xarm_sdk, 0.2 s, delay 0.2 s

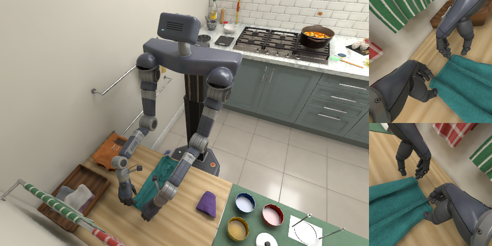R 618 -71 837, -7 12 -99, 88 47 0, 30, tips 15 24 125, 21 69 126, 4 69 125, -12 70 122, -28 72 109. L 634 51 838, -7 -12 -99, -84 54 0, 30, tips 15 -24 124, 21 -69 125, 4 -69 125, -13 -70 122, -28 -72 109. Base. Camera 813 411 1899, -58 -33 -75, -44 90 -6
right.set_servo_cartesian([617.8, -70.8, 836.8, -179.8, -8.2, 117.8])
right.set_gripper_position(268)
right.move_thumb(14.6, 24.0, 124.7)
right.move_index(21.0, 69.4, 125.5)
right.move_middle(4.2, 69.2, 125.1)
right.move_ring(-12.4, 70.2, 122.0)
right.move_little(-27.9, 71.9, 108.9)
left.set_servo_cartesian([633.9, 51.0, 838.2, -179.9, -8.1, -122.6])
left.set_gripper_position(265)
left.move_thumb(14.9, -24.0, 124.1)
left.move_index(21.2, -68.9, 125.1)
left.move_middle(4.2, -69.0, 125.0)
left.move_ring(-12.7, -70.1, 121.7)
left.move_little(-27.6, -71.8, 109.1)
base.move(0.0, 0.0, 0.0)

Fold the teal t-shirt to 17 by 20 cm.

right.set_servo_cartesian([617.9, -70.7, 821.2, -179.9, -8.1, 117.8])
right.set_gripper_position(267)
right.move_thumb(14.7, 23.9, 124.7)
right.move_index(20.9, 69.7, 125.5)
right.move_middle(4.3, 69.3, 125.1)
right.move_ring(-12.4, 70.3, 121.9)
right.move_little(-27.8, 72.0, 108.9)
left.set_servo_cartesian([634.3, 50.6, 822.1, -179.9, -7.8, -122.4])
left.set_gripper_position(266)
left.move_thumb(14.8, -24.2, 124.1)
left.move_index(21.6, -69.3, 124.9)
left.move_middle(4.2, -69.1, 125.1)
left.move_ring(-12.7, -70.1, 121.6)
base.move(0.1, 0.0, 0.0)
